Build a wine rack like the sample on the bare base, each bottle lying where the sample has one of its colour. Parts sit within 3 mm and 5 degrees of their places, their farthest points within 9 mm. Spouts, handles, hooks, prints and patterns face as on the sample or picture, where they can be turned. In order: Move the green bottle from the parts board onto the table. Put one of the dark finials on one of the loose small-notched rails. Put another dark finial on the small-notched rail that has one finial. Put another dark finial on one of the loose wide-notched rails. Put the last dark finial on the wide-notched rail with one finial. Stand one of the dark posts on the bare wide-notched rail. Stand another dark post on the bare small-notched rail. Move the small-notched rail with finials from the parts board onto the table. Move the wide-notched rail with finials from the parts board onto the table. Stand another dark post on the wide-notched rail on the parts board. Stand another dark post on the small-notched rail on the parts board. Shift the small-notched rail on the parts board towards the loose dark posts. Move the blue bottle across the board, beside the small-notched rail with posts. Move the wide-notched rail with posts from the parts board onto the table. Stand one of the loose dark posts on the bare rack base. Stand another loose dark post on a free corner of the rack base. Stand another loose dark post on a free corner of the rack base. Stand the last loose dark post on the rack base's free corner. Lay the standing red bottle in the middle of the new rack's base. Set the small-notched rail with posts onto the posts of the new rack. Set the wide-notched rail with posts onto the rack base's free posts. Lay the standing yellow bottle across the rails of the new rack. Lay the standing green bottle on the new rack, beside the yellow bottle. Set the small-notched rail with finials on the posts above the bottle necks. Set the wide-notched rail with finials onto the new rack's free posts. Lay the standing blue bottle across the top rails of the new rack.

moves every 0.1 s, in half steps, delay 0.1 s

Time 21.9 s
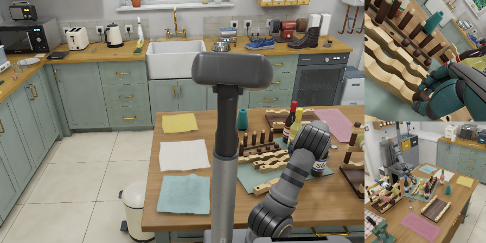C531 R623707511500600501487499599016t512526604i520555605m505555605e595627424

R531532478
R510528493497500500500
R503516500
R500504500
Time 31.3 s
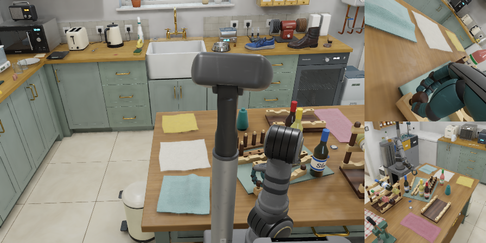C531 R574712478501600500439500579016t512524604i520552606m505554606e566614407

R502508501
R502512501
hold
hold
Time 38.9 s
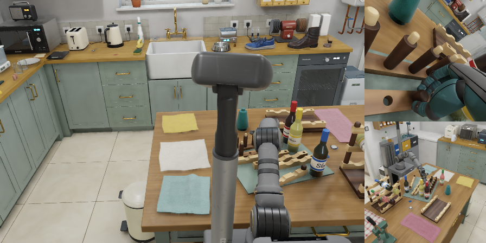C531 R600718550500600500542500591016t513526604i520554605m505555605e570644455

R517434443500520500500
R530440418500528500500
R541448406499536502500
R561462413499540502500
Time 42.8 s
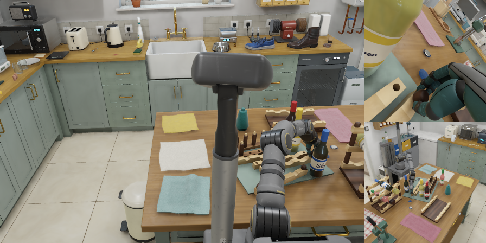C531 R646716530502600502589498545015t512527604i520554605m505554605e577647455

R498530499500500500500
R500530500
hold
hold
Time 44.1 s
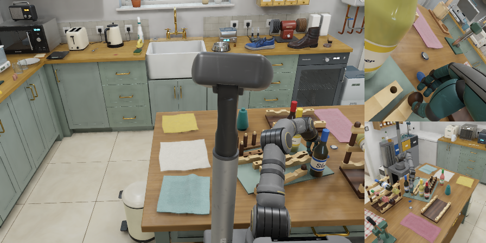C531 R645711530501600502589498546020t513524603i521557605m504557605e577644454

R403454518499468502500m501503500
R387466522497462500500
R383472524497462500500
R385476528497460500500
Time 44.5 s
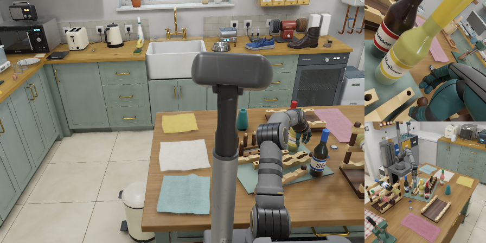C531 R627701533501600502578498563034t512516604i520563605m505563605e569634447

R395482532499460502500
R423500548499458502500
R456518567499458502500
R491540583499460502500
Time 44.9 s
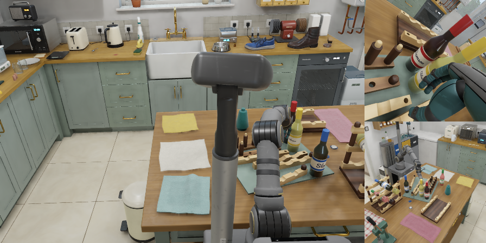C531 R610698539501600501560499580034t512516604i520563605m505563605e568634447

R513554587499464502500
R520560564499474502500
R516560536
R508540513
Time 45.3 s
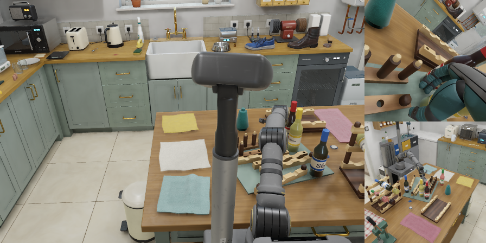C531 R611707553500600499543501590034t512516604i520563605m505563605e576648456

R503520502
hold
hold
hold
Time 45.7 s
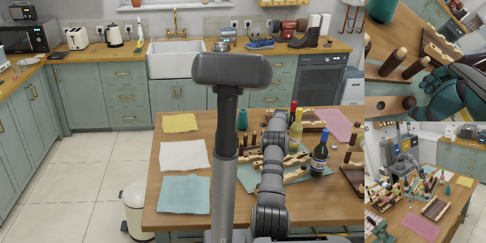C531 R611711553500600499542501591034t512516604i520563605m505563605e577649457

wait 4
R503516500
R503532500503498500500
R503544500
R500542500
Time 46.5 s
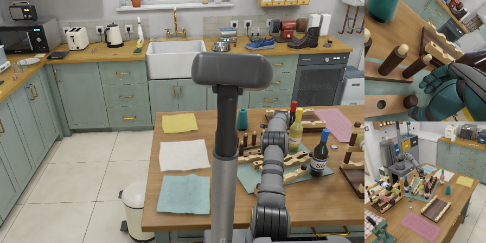C531 R612715553500600500541500591034t512516604i520563605m505563605e577650457

R500530500500500500500
R500516500
hold
Rt500504500i500497500m500498500
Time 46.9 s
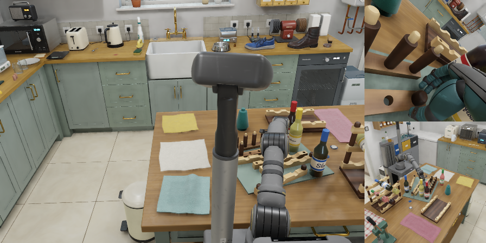C531 R612720554500600500541500591034t512516604i520563605m505563605e577651458

Rt500510500i500491500m500492500
Rt500511500i500488500m500489500
Rt500504500i500498500m500499500
Rt501508498i499497499m500498499
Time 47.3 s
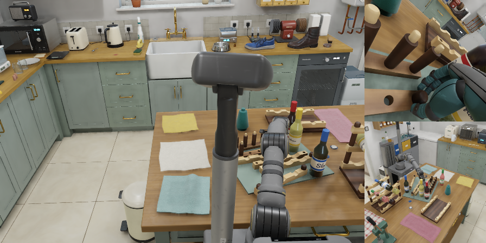C531 R612720554500600500541500591019t512524605i520555606m505556605e577651458

Rt502514496i499495498m500496498
R500494500t502515495i499493497m500493497
R500472497t501514495i499491497m499492497
R496446492500496500500m499492497
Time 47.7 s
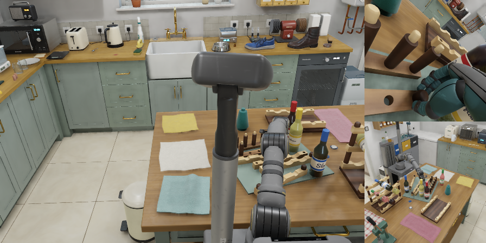C531 R612720553500600500541500591016t513527604i520555605m506556605e577651458

R482430470500484500500
R467428444500470500500
R452436423500460500500
R444444411500454500500
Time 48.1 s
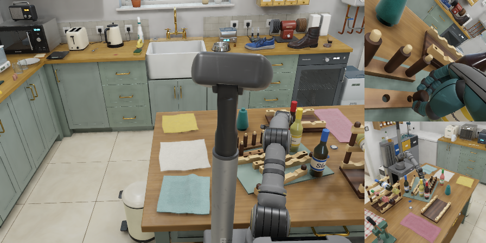C531 R609710549500600500534500594016t513526604i520554605m505555604e577642452

R440460406500452500500
R441474405497452500500
R439494403497452500500
R439510403497452500500
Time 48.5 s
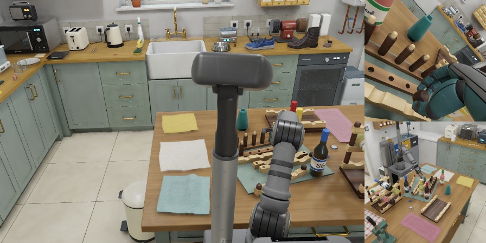C531 R600702533500600501507499600016t513526604i520554605m505555604e579627436

R441526405499452502500
R446534411499456502500
R460544436499468502500
R477548463499482502500
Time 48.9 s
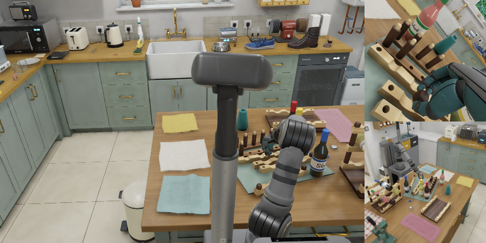C531 R590705517500600501479500598016t513526604i520554605m505555604e581621425

R491538486499492502500
R498520496
hold
hold
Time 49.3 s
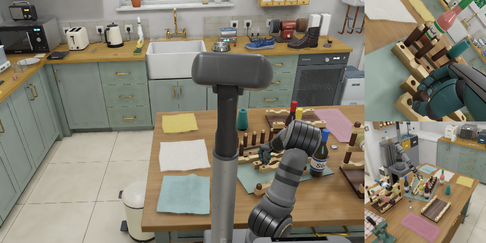C531 R587711512500600500471500596016t513526604i520554605m505555604e584621424

hold
R500506500
R500510497501500498500
R500514497
R500514500
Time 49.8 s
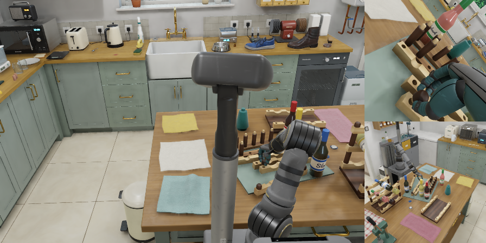C531 R587713511500600500471500596016t513526604i520554605m505555604e585622424

R500512500
hold
hold
hold
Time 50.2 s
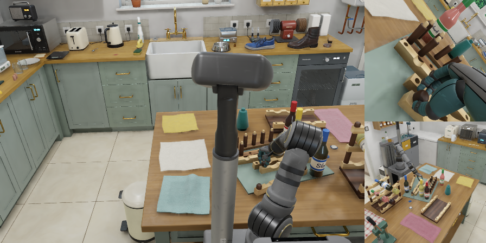C531 R587714511500600501471499596016t513527604i520554605m505555604e585622424

R502510501t501517494i498491498m500491497
R502520501t502526489i498486496m500487495
R502528501t502527488i498486495m500486494
R500530500i498486495
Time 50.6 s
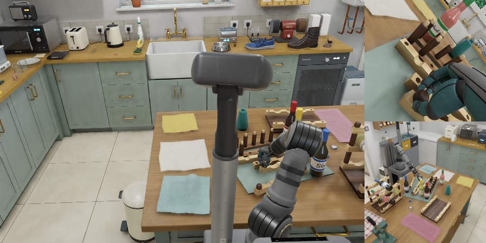C531 R587715511500600501471499596015t512527604i520554605m505555604e586623425

R502524501t503527488
Rt504528487
hold
hold
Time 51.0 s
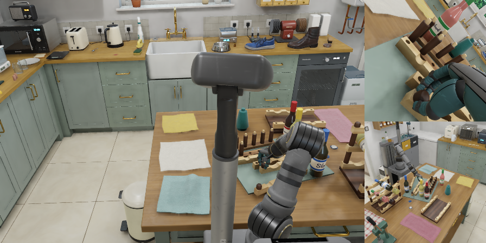C531 R587717512500600502471498596014t512527604i521553605m505555604e587623425

R500510500
R500502500
R500500500
R501500498498498499500
R504502491498494499500
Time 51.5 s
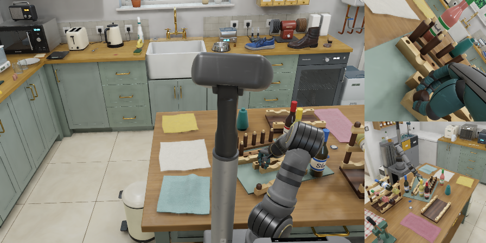C531 R587717511500600501471499596014t512527604i521553605m505555604e587623425

R507502483500490500500
R511502475500488500500
R511502471500486500500
R511502471500486500500
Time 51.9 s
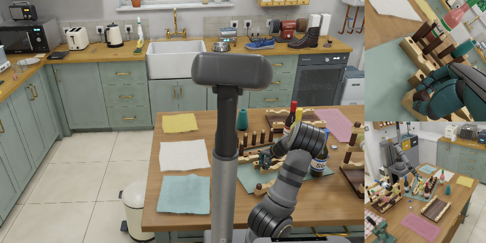C531 R588717508500600501466499594014t512527604i521553605m505555604e589623422

R509502474500488500500
R507502483
R504502491498496499500
hold
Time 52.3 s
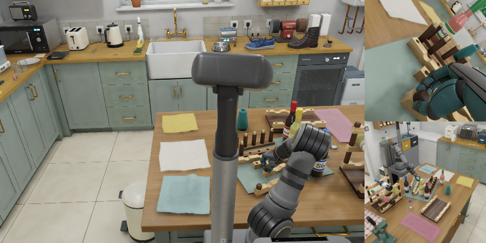C531 R589717505500600502460499592014t512527604i521553605m505555604e590622420

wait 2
Rt502515495i498493498m500493498
Rt499500500i500499500m500499500
Rt500499500i500501500m500501500
R500502500t500499500i500502500m500502500
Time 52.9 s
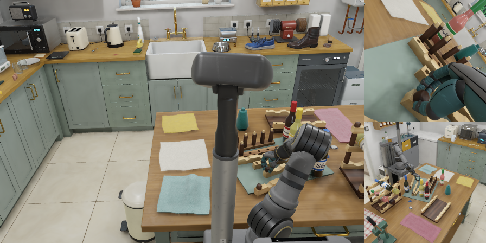C531 R590717504501600501460499592016t511526604i521554605m505556605e590622420

Rt500499500i500502500m500502500
Rt500498500i500503500m500502500
Rt501492500i500506500m500506500
hold
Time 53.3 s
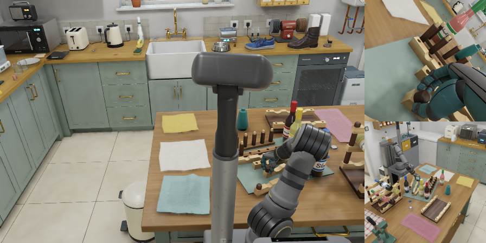C531 R589717504501600501460500592022t511523604i521557605m505559605e590622420

Ri499504500m500503500
Rm500500501
R500486500m500499500
R500464500m500499500
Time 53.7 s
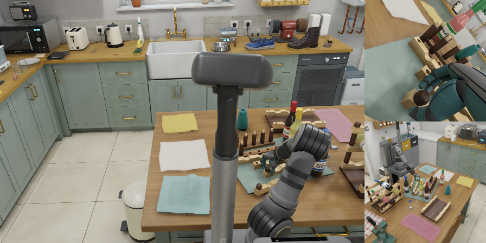C531 R589716504501600501460500591033t512517604i520562605m505563605e589622420

R494440508500502500500t501500500
R479426522500506500500
R458430541500510500500
R436446560500516500500
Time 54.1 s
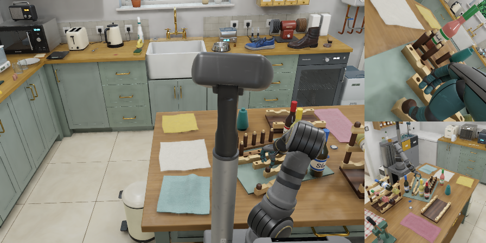C531 R587707506501600501462500592033t513517604i520562605m505562605e584619418

R421462574499520502500
R416472580499522502500
R414474583500524503500
R414474583502524501500
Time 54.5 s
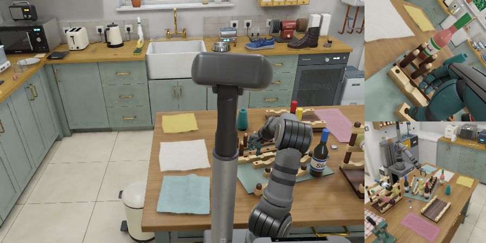C531 R574700518501600500472500596033t513517604i520562605m505562605e577619423

R412474582502524501500
R414476580500524500500
R429492567500520500500
R454518543
